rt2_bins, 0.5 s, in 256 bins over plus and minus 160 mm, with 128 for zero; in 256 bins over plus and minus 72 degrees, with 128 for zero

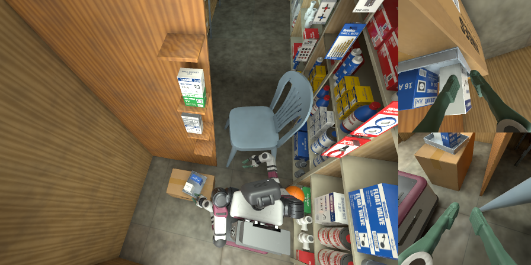R 407 59 349, -21 71 -67, 98 12 -17, 22. L 72 426 305, 26 68 -69, -95 30 -7, 22. Camera -106 174 1888, 43 19 -88, 21 -97 -11

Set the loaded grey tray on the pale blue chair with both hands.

0 128 128 128 128 128 128 198 132 134 108 127 120 119 198
